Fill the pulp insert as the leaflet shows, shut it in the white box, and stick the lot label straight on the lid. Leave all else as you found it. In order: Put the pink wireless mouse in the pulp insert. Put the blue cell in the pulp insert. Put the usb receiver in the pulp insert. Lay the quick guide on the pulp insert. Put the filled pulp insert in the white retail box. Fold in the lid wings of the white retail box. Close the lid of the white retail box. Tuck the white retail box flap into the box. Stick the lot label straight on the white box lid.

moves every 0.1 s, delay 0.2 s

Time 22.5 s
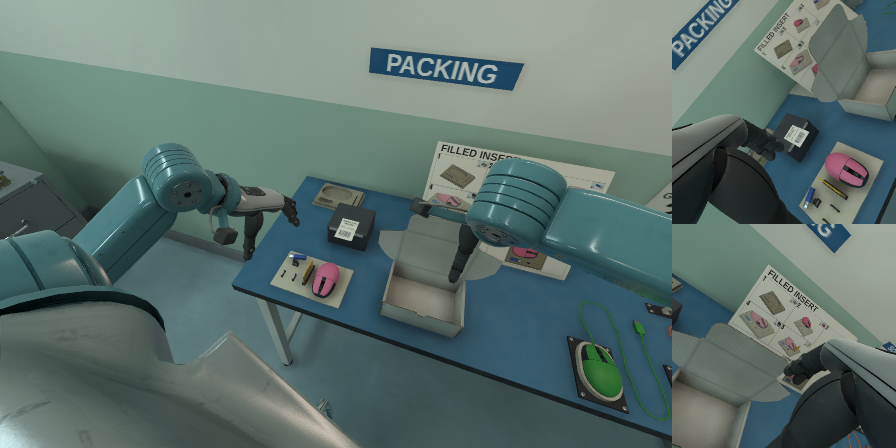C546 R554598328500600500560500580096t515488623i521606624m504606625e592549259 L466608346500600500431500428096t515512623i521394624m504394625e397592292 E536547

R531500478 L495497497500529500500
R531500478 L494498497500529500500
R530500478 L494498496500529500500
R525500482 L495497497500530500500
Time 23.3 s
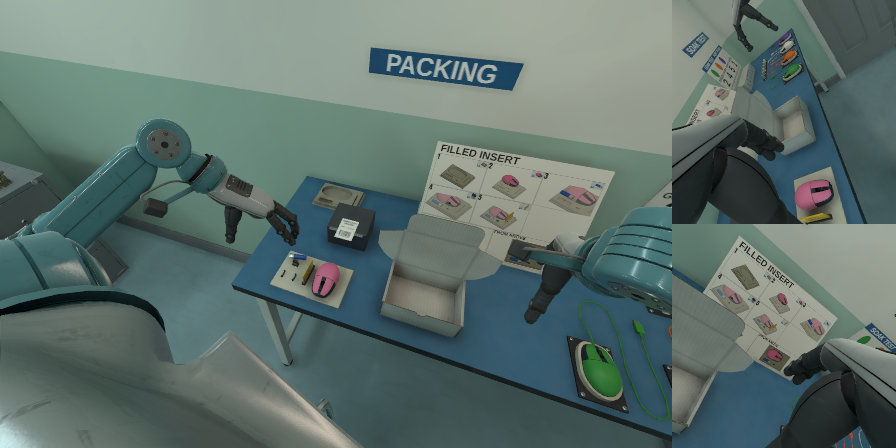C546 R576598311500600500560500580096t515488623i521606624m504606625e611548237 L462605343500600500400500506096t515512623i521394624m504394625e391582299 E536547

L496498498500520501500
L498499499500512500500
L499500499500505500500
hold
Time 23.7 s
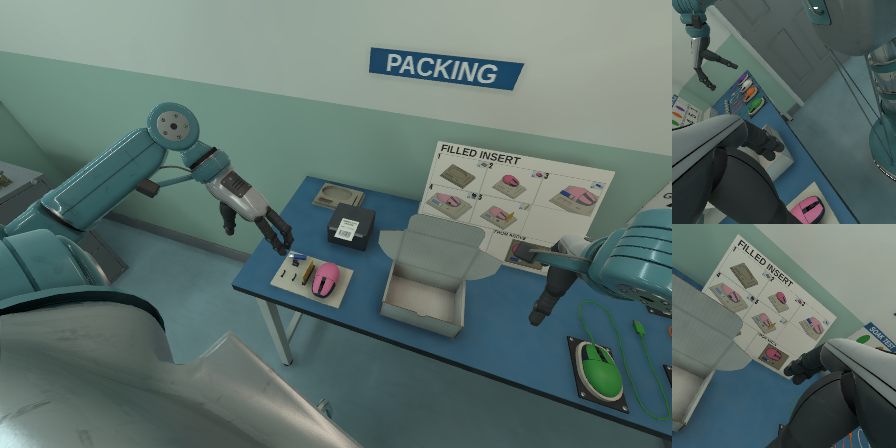C546 R576598311500600500560500580096t515488623i521606624m504606625e611548236 L460604342500600500408500540096t515512623i521394624m504394625e392577306 E536547

L500500500
hold
B504498501
B514493503
B527486506
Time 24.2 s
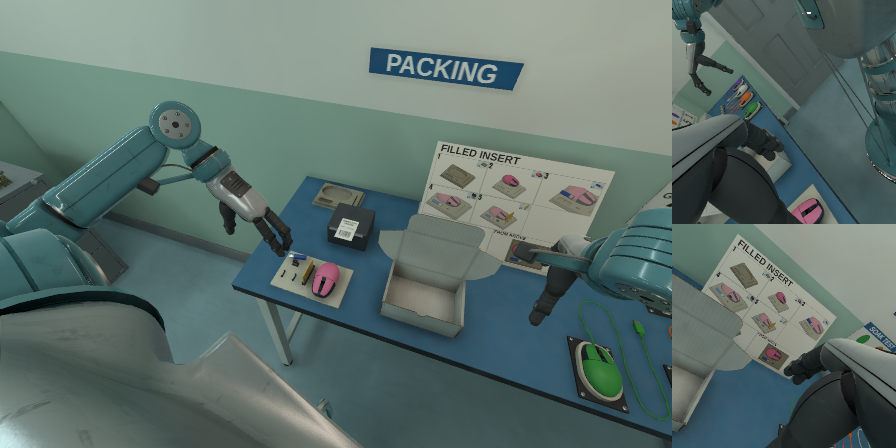C546 R576597311500600500560500580096t515488623i521606624m504606625e612548237 L460604342500600500409500542096t515512623i521394624m504394625e392577307 E536547

B538480508
B546476510
B550474511
B550474511
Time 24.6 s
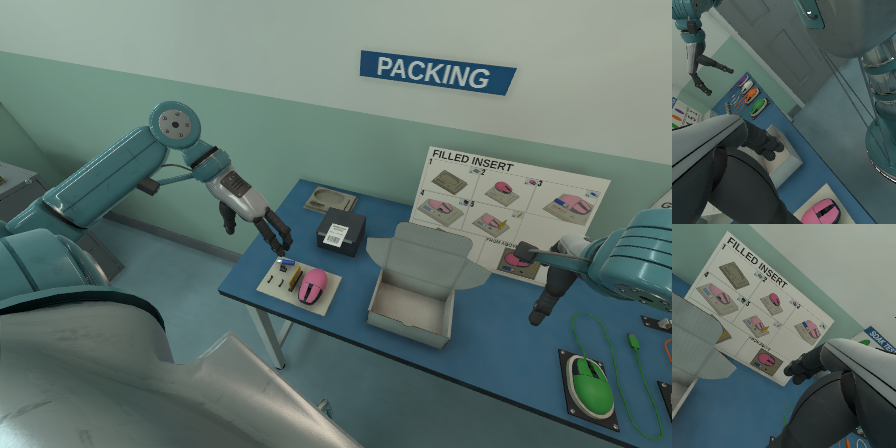C546 R576597311500600500560500580096t515488623i521606624m504606625e609548235 L460604342500600500409500542096t515512623i521394624m504394625e390577306 E536547

R500500500 B546476510
B538480509
B527485506
B514492503
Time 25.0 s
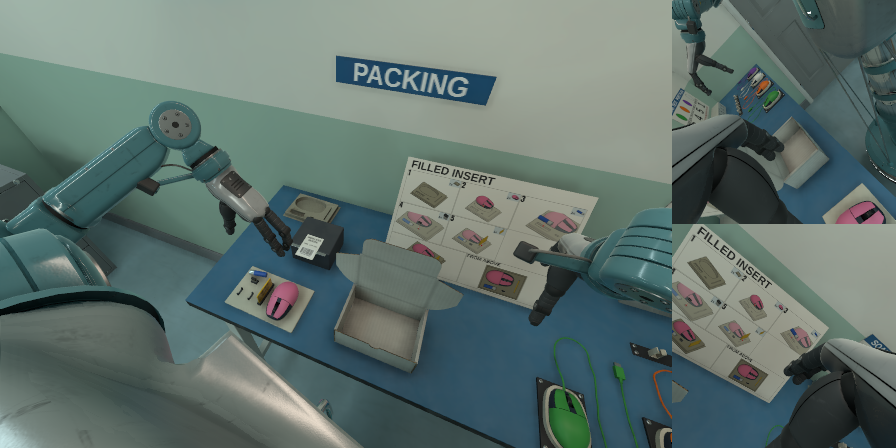C547 R576598311500600500560500580096t515488623i521606624m504606625e610548236 L459604342500600500409500541096t515512623i521394624m504394625e391576306 E536547

hold
hold
hold
hold
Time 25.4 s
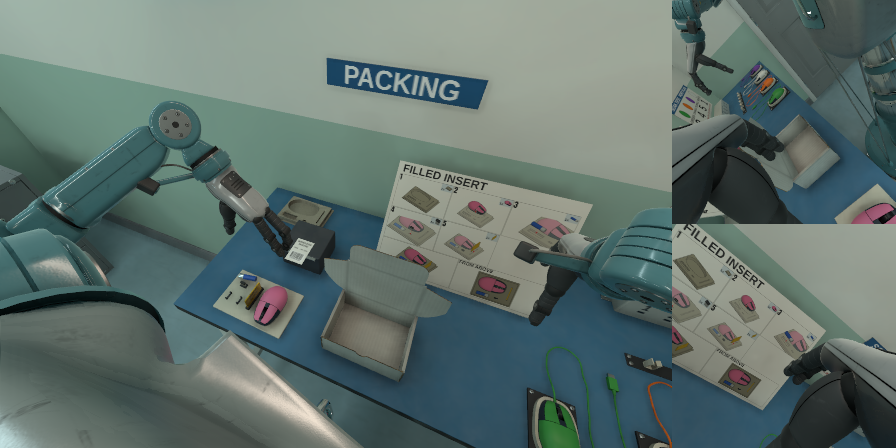C546 R576598311500600500560500580096t515488623i521606624m504606625e611548236 L459604342500600500409500542096t515512623i521394624m504394625e392576307 E536547

hold
hold
hold
hold
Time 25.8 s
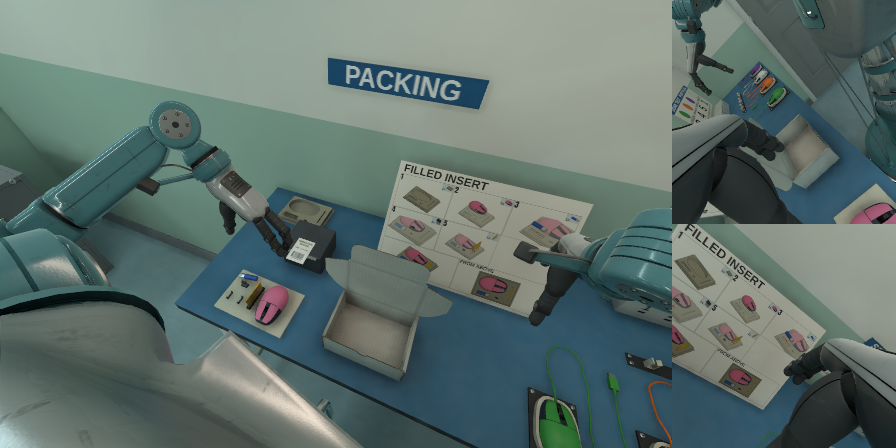C546 R576598311500600500560500580096t515488623i521606624m504606625e611548236 L459604342500600500409500541096t515512623i521394624m504394625e392577307 E536547

R500504500e500503500 L500503500e501505500
R500509500e501508501 L500509500e502512500
R500515500e502514502 L500515500e503519500
R501520501e502519502 L500520501e503523500
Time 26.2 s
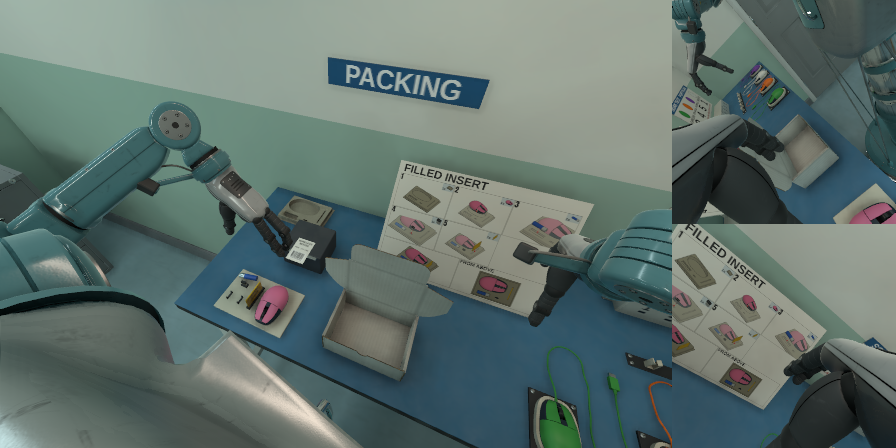C546 R576598311500600500560500580096t515488623i521606624m504606625e611548236 L459605341500600500409500541096t515512623i521394624m504394625e392577306 E536547

R501525501e502523502 L500525501e503526499
R500527500e503524503 L501526500e503526499
R500525500e503524503 L501525499e503526499
R500522500e503522503 L500522500e502524500
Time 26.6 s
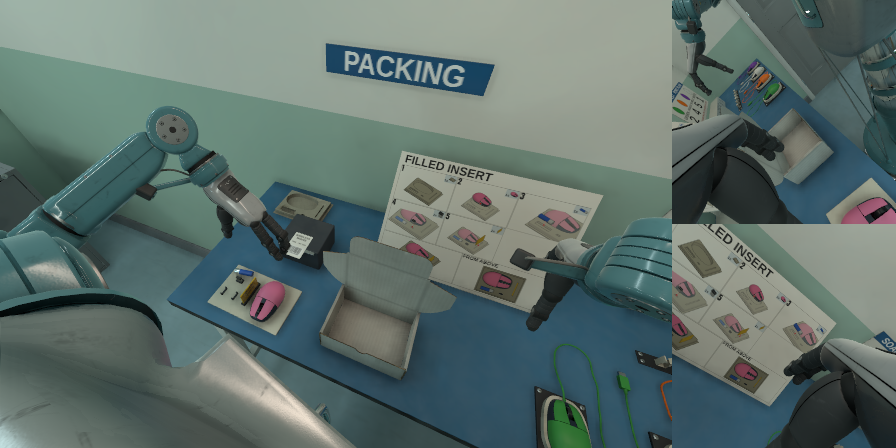C546 R575600309500600500560500580096t515488623i521606624m504606625e611548236 L458606340500600500409500541096t515512623i521394624m504394625e392579304 E536547

R500521500e503522503 L499521500e502523500
R500521500e503522503 L500521500e502523500
R500521500e503522504 L500521500e503523500
R500520500e503521504 L500520500e503523501
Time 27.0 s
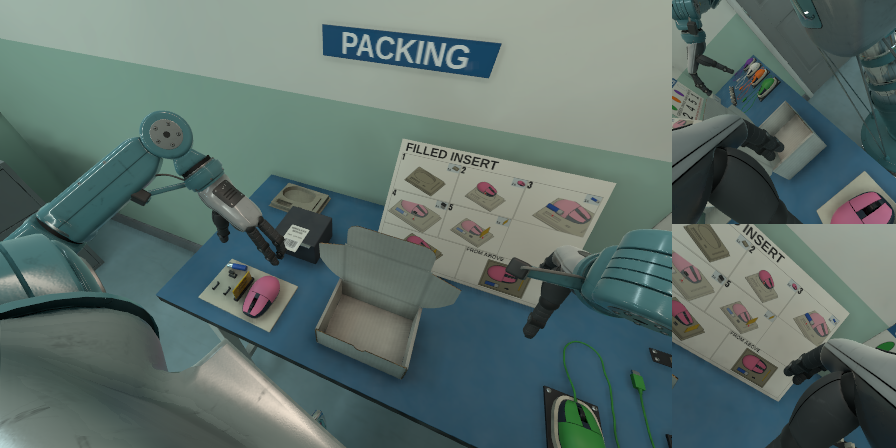C546 R574600307500600500560500580096t515488623i521606624m504606625e611548235 L457606338500600500409500541096t515512623i521394624m504394625e391579302 E536547

R500520500e504521504 L500520500e502523501
R500521500e504523504 L500522500e503524501
R500522500e504524504 L500523500499500500500e503525500
R500522500e504522505 L500521500e503524500
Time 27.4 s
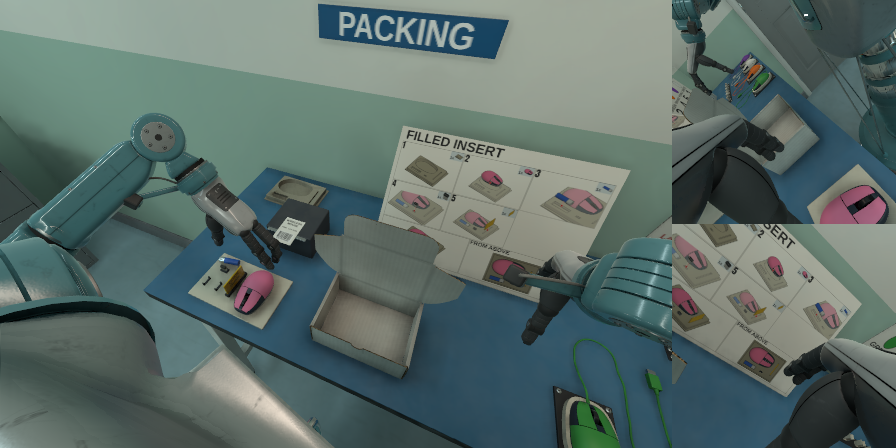C546 R572599305500600500560500580096t515488623i521606624m504606625e610547234 L455606336500600500409500542096t515512623i521394624m504394625e390580299 E536547

R500521500e504522505 L500520500e503523500
R500520500e504522505 L500520500e503523499
R500518500e504521505 L500519500e503523499
R500515500e504518505 L500515500e502521501
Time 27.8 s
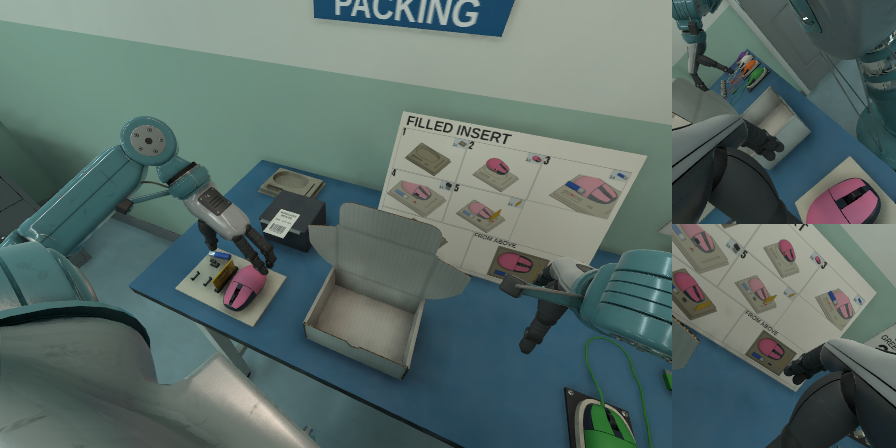C546 R570599302500600500560500580096t515488623i521606624m504606625e610548233 L453606333500600500409500542096t515512623i521394624m504394625e389581296 E536547

R499509500e503513505 L500510500501500500500e502516501
Re502505503 L500504500e501508500
R499500499
hold
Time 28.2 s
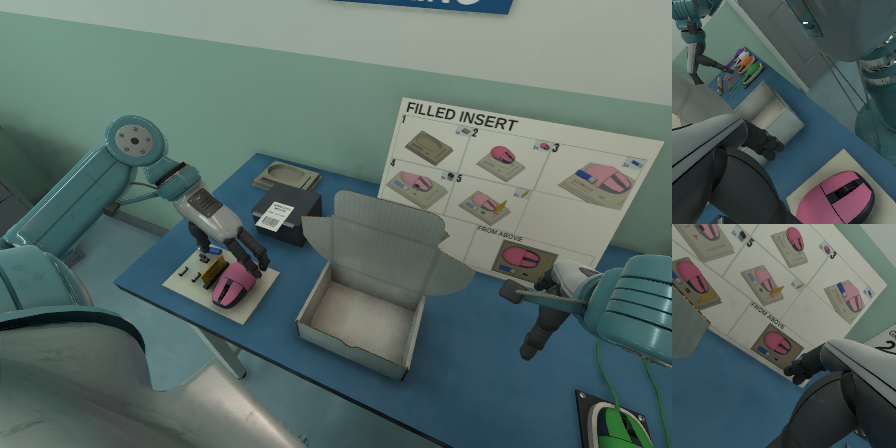C546 R568597299500600500560500580096t515488623i521606624m504606625e610548232 L451604330500600501409500542096t515512623i521394624m504394625e388582294 E536547

hold
hold
L499504500t500497501i500503501m500503500
L498507501t500492501i500508501m500509500
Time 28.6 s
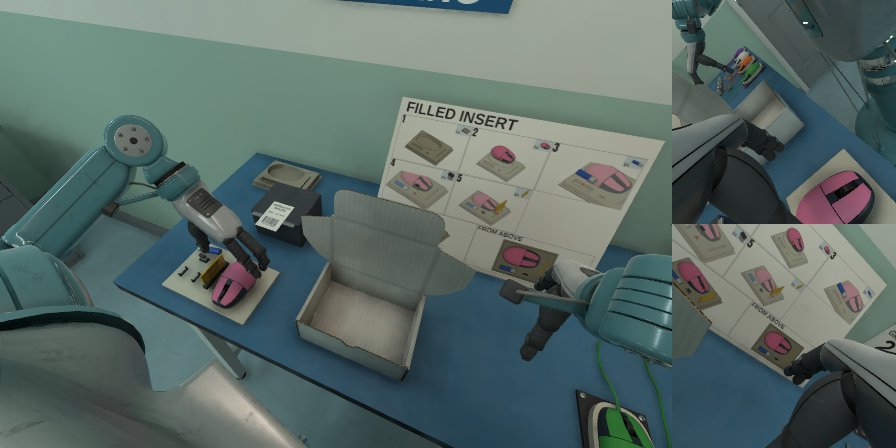C546 R568597299500600500560500580096t515488623i521606624m504606625e610548232 L451604330500600501409500541096t515512623i521394624m504394625e389583294 E536547

L498509501499499500500t500488501i500511501m500512500
L498510501t500488500i500512500m500512500
L498509501t500496500i500502500m500501500
L498507501t500483501i500510501m500506500
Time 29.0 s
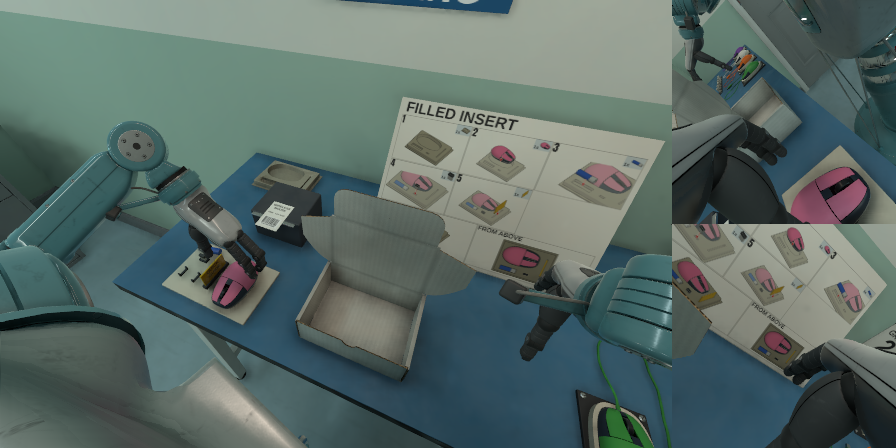C546 R568597299500600500560500580096t515488623i521606624m504606625e610548232 L450607330500600500409500541082t515502625i521405626m504404625e389583293 E536547

L499504501t500497500i500503500m500504500
Lt500487500i500508500m500505500
Lt500505499i500497499
Li500498500
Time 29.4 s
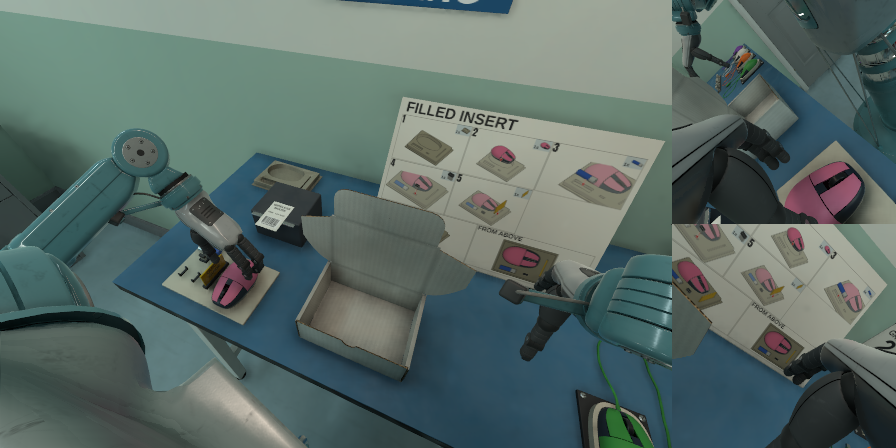C546 R568597299500600500560500580096t515488623i521606624m504606625e610548232 L450609331500600500409500541064t515491625i521413626m504411625e389584291 E536547

L500501500i500497500m500499500
L500504499t500506500i500496500m500496500
L500508499
L500510499
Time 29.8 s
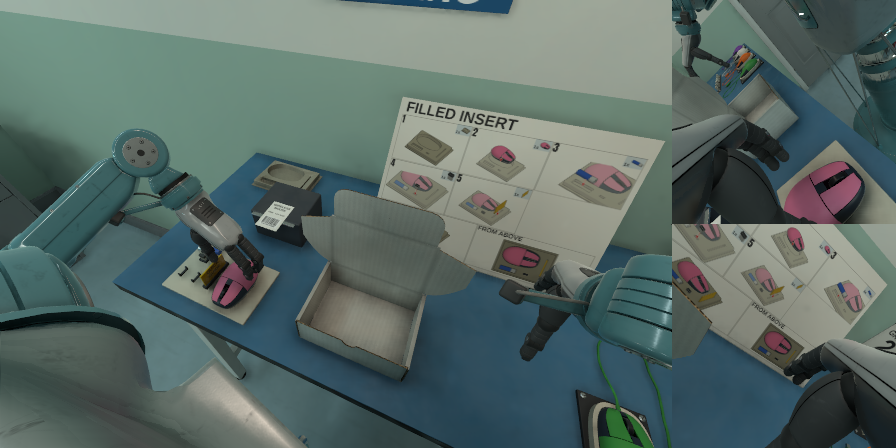C546 R568597299500600500560500580096t515488623i521606624m504606625e610548232 L450610331500600500409500541071t515496624i521410626m504410625e389584291 E536547

L499510499
L499510499
L500508499
L500505499
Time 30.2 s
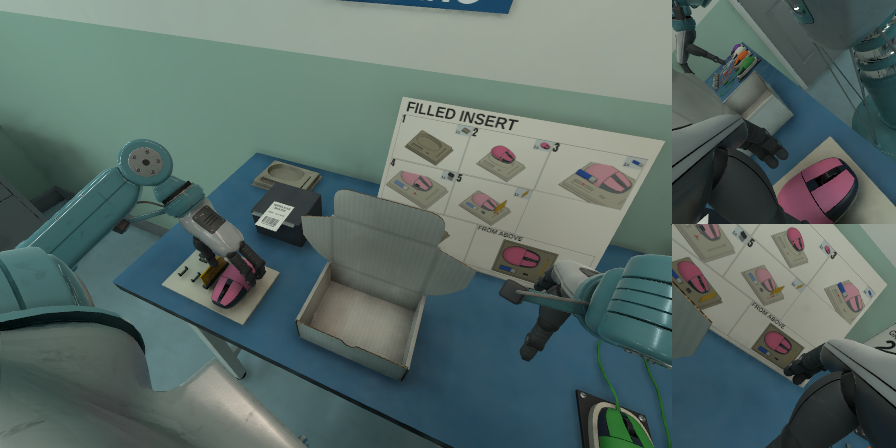C546 R568597299500600500560500580096t515488623i521606624m504606625e610548232 L449613330500600500409500541076t515498624i521408626m504408625e389585290 E536547

hold
hold
hold
L503505499
L505509498
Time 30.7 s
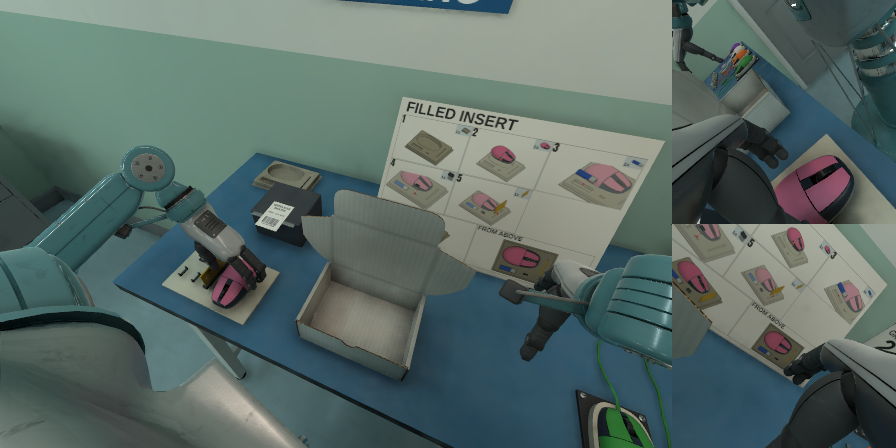C546 R568597299500600500560500580096t515488623i521606624m504606625e610548232 L449615330500600500409500541076t515498625i521408626m504407625e389586289 E536547

L504511498
L501510500
L500506500
L500502500
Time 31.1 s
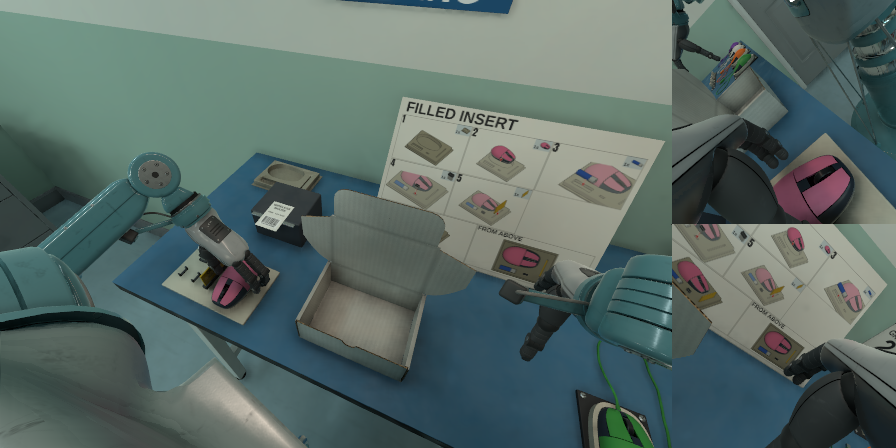C546 R568597299500600500560500580096t515488623i521606624m504606625e610548232 L451618329500600500409500541076t515498625i521408626m504407625e390587288 E536547

hold
hold
Lt500495500i500504500m500505500
hold
Li500504500m500505500
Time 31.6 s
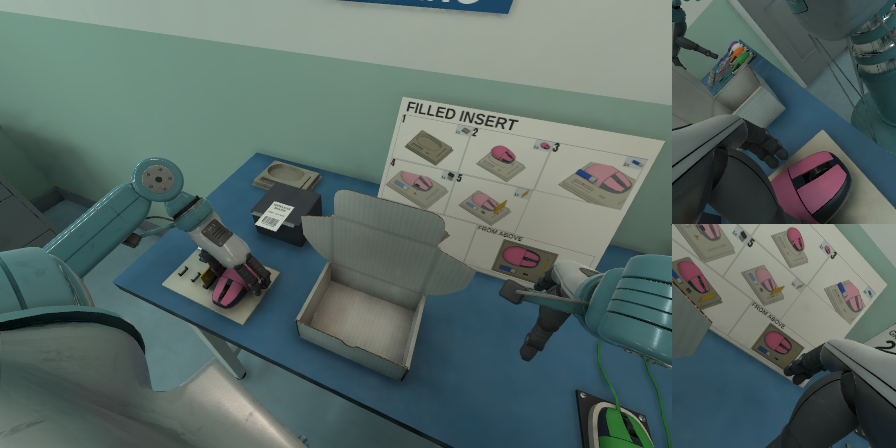C546 R568597299500600500560500580096t515488623i521606624m504606625e610548232 L451620329500600500409500541074t515498625i521409626m504408625e390587287 E536547

Lt500496500i500504500m500505500
Lt500496500i500504500m500505500
Lt500496500i500504500m500505500
Lt500496500i500504500m500505500
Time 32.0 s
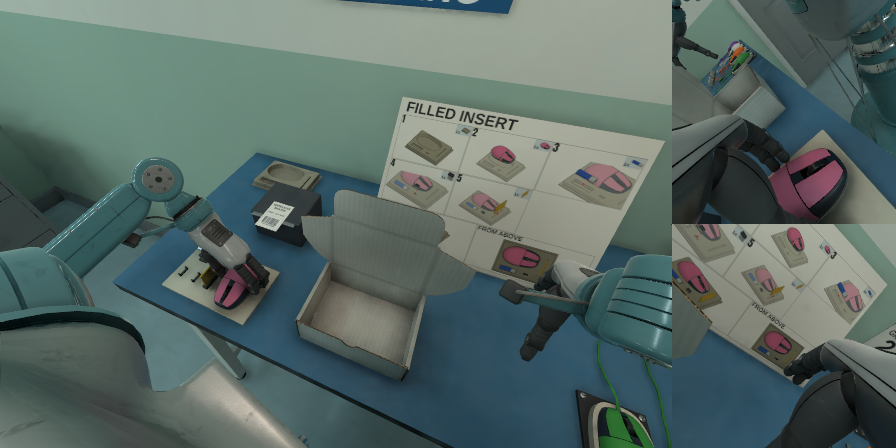C546 R568597299500600500560500580096t515488623i521606624m504606625e610548232 L451620329500600500409500541064t515493624i521414626m504415625e390587287 E536547

Lt500496500i500504500m500505500
Lt500501500i500505500m500499500
Li500505500m500499500
Lt500497500i500501500m500502500
Lt500489499i500504499m500505499
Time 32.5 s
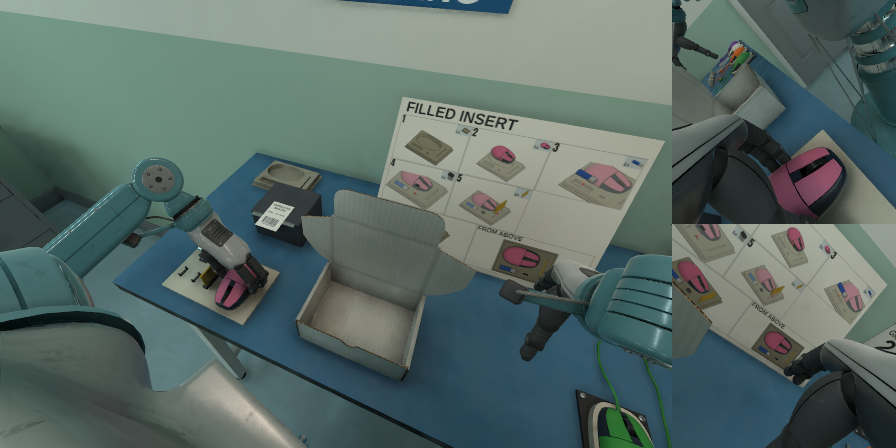C546 R568597299500600500560500580096t515488623i521606624m504606625e610548232 L451620329500600500409500541058t515492624i521419626m504418626e390587287 E536547

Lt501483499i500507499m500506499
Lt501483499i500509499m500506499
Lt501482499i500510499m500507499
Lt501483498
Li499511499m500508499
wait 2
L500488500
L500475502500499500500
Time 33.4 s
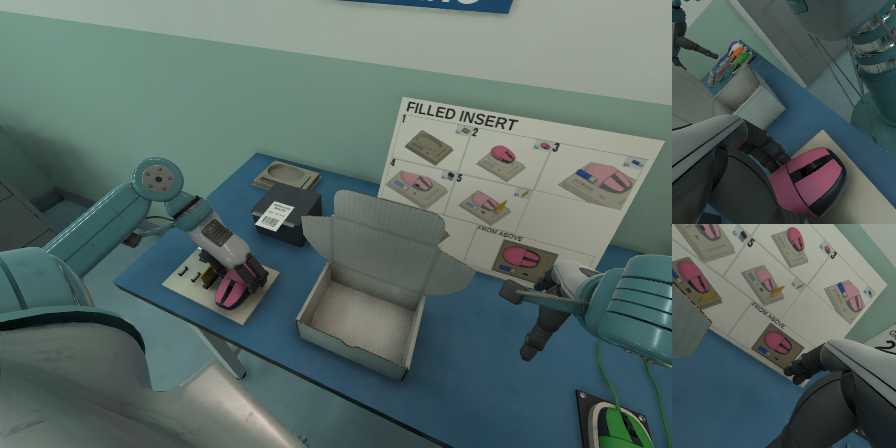C546 R568597299500600500560500580096t515488623i521606624m504606625e610548232 L451620329500600500409500541055t516490624i521420625m504419626e390587287 E536547

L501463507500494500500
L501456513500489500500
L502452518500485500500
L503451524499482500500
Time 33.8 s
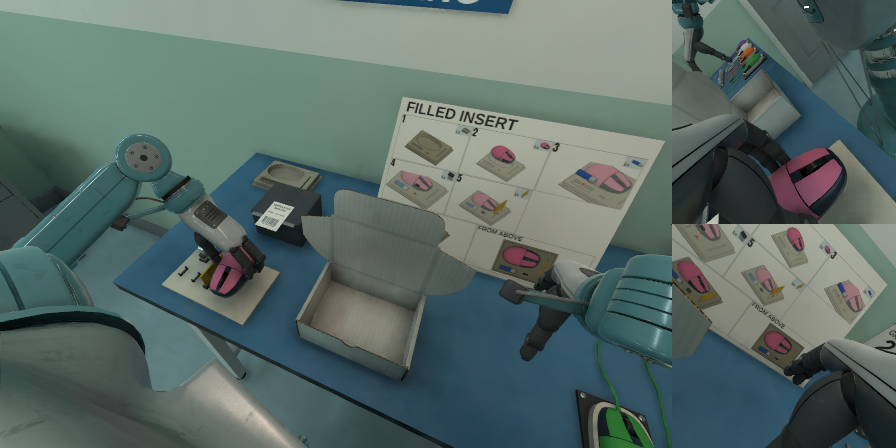C546 R568597299500600500560500580096t515488623i521606624m504606625e610548232 L451605332500600500406500533055t516490624i521420625m504419626e389584293 E536547

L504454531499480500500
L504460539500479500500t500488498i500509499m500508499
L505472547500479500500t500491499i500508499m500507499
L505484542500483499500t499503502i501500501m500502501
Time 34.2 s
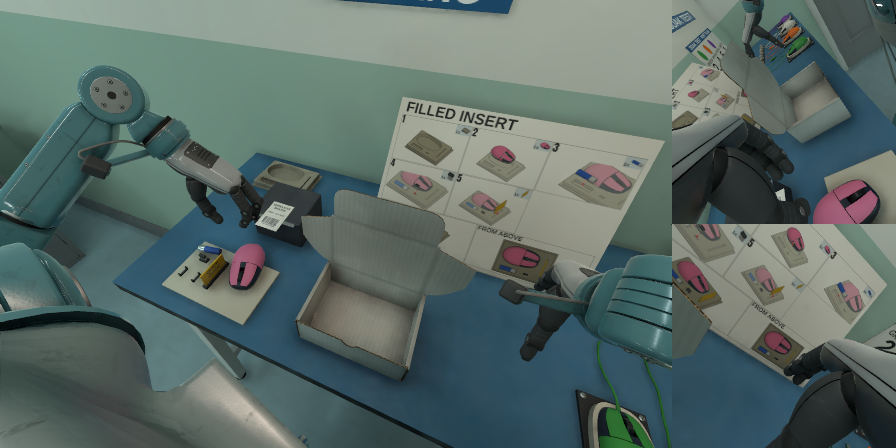C546 R568597299500600500560500580096t515488623i521606624m504606625e610548232 L452588343500600499400500509030t516474623i520431624m504427625e389577302 E536547

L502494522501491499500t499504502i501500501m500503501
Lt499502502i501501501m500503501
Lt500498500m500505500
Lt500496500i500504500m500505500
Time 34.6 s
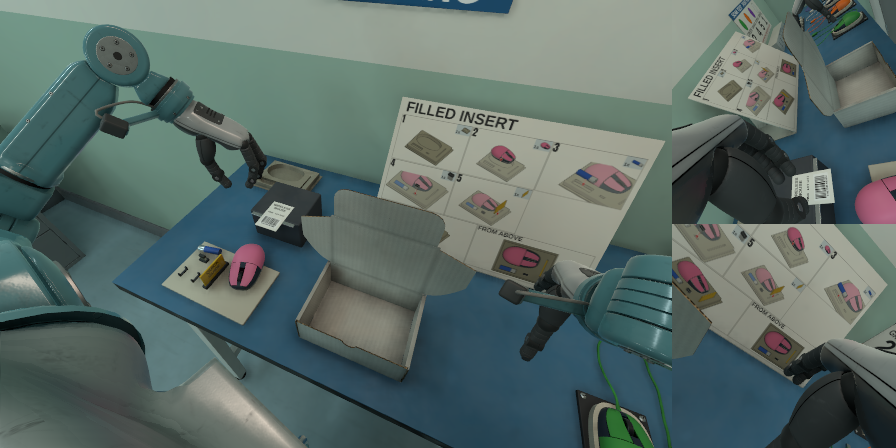C546 R568597299500600500560500580096t515488623i521606624m504606625e610548232 L454581356500600499401500489024t515473624i521434625m504432625e389567310 E536547

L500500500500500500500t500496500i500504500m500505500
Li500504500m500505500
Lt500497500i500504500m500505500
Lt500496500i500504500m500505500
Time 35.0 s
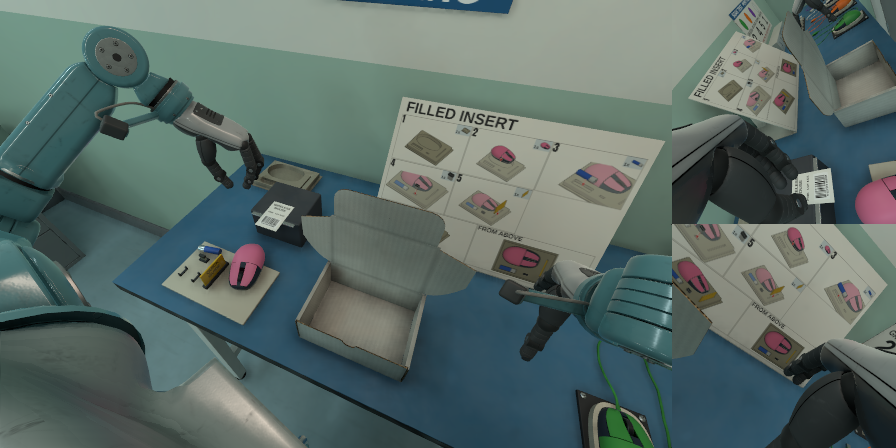C546 R568597299500600500560500580096t515488623i521606624m504606625e610548232 L454582356500600499401500489015t516469624i521439625m504438625e389567310 E536547

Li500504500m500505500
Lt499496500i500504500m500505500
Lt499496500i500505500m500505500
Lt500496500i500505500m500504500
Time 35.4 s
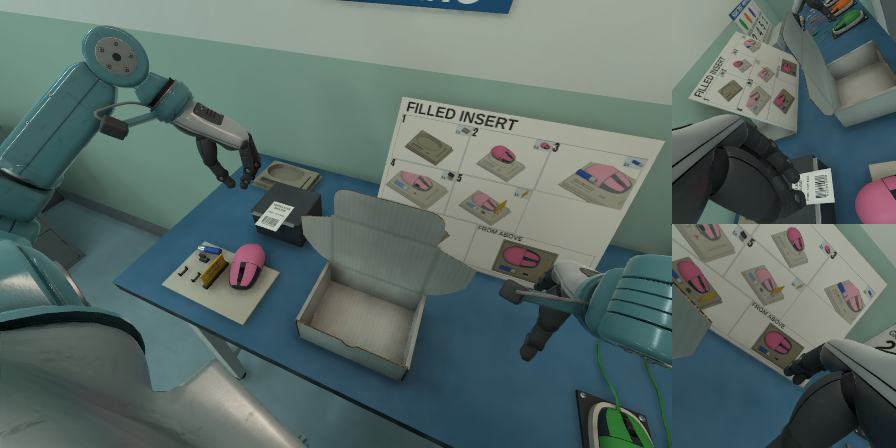C546 R568597299500600500560500580096t515488623i521606624m504606625e610548232 L454581356500600499401500489004t516464624i521444625m504445625e389567310 E536547

L500500499t500503500i500495500m500493500
L500500493500501500500t500510500i500488500m500487500
L501500486500503500500t500515500i500482500m500486499
L501501479500504500500t500517500i500481500m500484500
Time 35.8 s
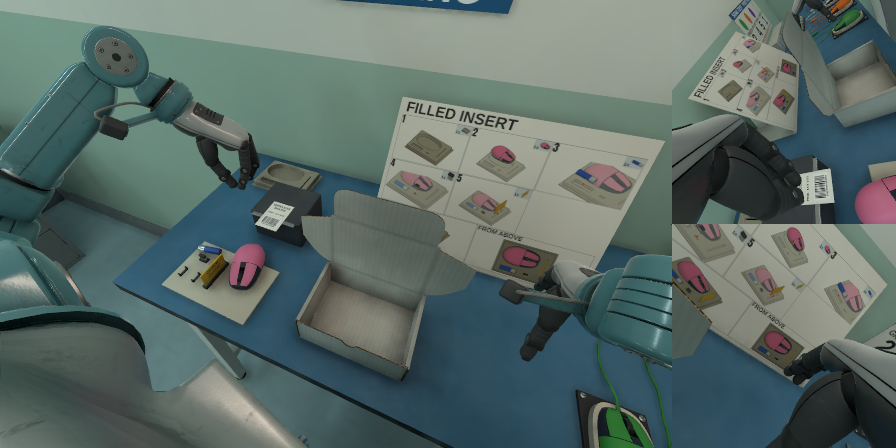C546 R568597299500600500560500580096t515488623i521606624m504606625e610548232 L454581355501600500401500489009t515465624i521442625m504441625e389568309 E536547

L501504475500505500500t500518500i500482500m500483500
L501513477500506500500t500518500i500482500m500481501
L501522482500507500500t500518500i500483500m500481500
L500529488499507501500
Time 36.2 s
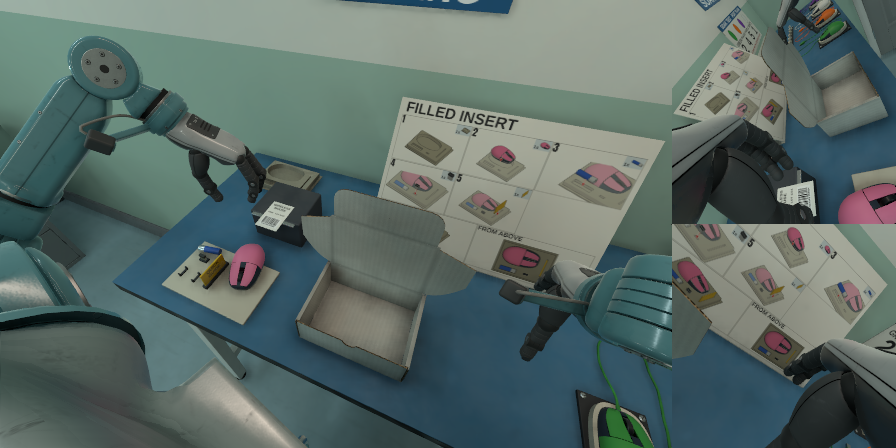C546 R568597299500600500560500580096t515488623i521606624m504606625e610548233 L454584346501600500400501497052t515487625i522419626m504420625e389574305 E536547

L500531492499506501500
L500532495500506500500
L500531497500506500500
L500529498500505500500
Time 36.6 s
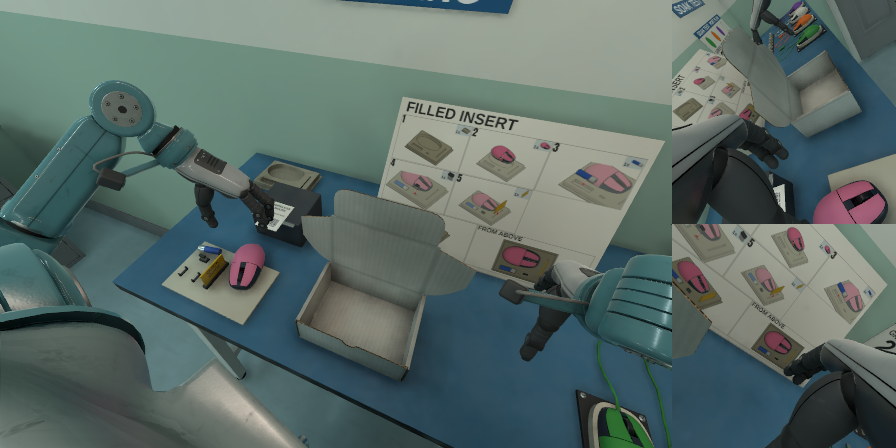C546 R568597299500600500560500580096t515488623i521606624m504606625e610548232 L454595342500600499400500505076t515499624i522408626m504408625e389579300 E536547

L500525498500504500500
L501519498501503500500
L500514499501502500500
L500508499500501500500
